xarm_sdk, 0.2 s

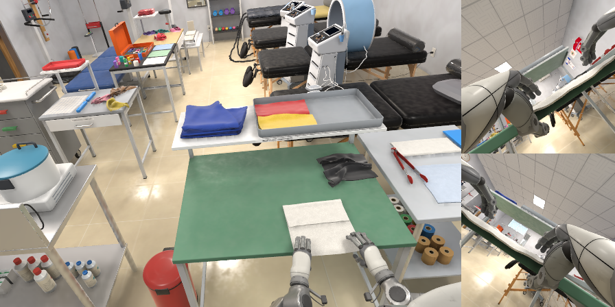R 578 -13 -2, 83 16 -53, 52 10 85, 65, tips 12 10 134, 25 91 135, 7 91 136, -11 92 132. L 588 175 -1, 81 -25 -53, -51 15 -85, 65, tips 12 -10 134, 25 -91 135, 6 -92 135, -11 -93 131. Base. Camera -148 423 1028, 82 0 -57, -7 -99 -10
right.set_servo_cartesian([578.4, -13.3, -1.6, 122.0, 0.0, 101.2])
right.set_gripper_position(535)
right.move_thumb(11.9, 10.0, 134.2)
right.move_index(24.7, 91.5, 135.5)
right.move_middle(6.7, 91.4, 135.6)
right.move_ring(-11.3, 92.3, 131.6)
left.set_servo_cartesian([588.4, 175.0, -0.8, -122.1, -0.2, -107.0])
left.set_gripper_position(536)
left.move_thumb(11.9, -10.1, 134.1)
left.move_index(24.9, -91.3, 135.4)
left.move_middle(6.3, -92.0, 135.2)
left.move_ring(-11.4, -92.5, 131.3)
base.move(0.0, 0.0, 0.0)

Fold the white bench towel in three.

right.set_servo_cartesian([577.1, -13.8, -0.6, 122.0, 0.0, 101.1])
right.set_gripper_position(467)
right.move_thumb(12.7, 13.5, 134.2)
right.move_index(24.7, 86.5, 135.5)
right.move_middle(6.7, 86.5, 135.6)
right.move_ring(-11.3, 87.6, 131.6)
left.set_servo_cartesian([586.9, 175.6, 1.3, -122.1, -0.2, -107.0])
left.set_gripper_position(467)
left.move_thumb(12.9, -14.5, 134.1)
left.move_index(24.9, -86.5, 135.4)
left.move_middle(6.3, -87.0, 135.2)
left.move_ring(-11.4, -87.5, 131.3)
base.move(0.0, -0.1, 0.0)
